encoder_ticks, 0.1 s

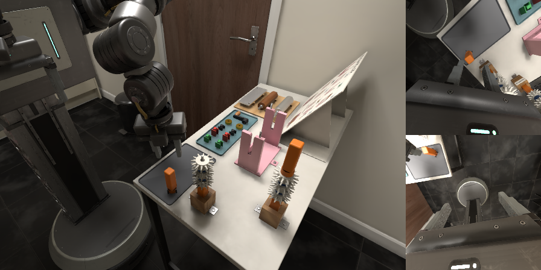R joints 146 14 -118 128 -47 36 -156, 372 -107 336, 0 0 -100, 0 -100 0, 110. L joints 110 -2 -121 82 -70 25 115, 545 73 165, -3 15 -99, 83 56 5, 43. Torso joints 733. Base. Camera 856 -218 562, -44 64 -63, 83 56 -1
3708,2210,704,3503,1518,2452,273,110,3299,2028,670,2984,1248,2329,3355,43,733,0,0,2048

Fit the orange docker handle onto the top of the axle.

3707,2209,704,3503,1519,2452,274,110,3247,2078,733,2994,1238,2288,3589,43,733,0,0,2048
